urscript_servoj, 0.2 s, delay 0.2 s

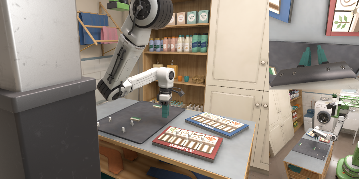R joints 92 -38 -87 103 -39 -98 -116, 690 111 64, 1 -1 -100, -98 -22 -1, 25. Torso joints 601. Base. Camera -271 -338 472, 80 55 -24, 56 -83 -2
servoj([1.6050, -0.6652, -1.5112, 1.8051, -0.6753, -1.7073, -2.0170])
rq_move(188)
set_torso([0.601])
set_base([0.000, 0.000, 0.0000])

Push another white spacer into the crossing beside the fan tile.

servoj([1.2885, -0.8089, -1.3737, 1.8276, -0.7900, -1.6092, -1.7251])
set_base([0.000, 0.000, 0.0001])
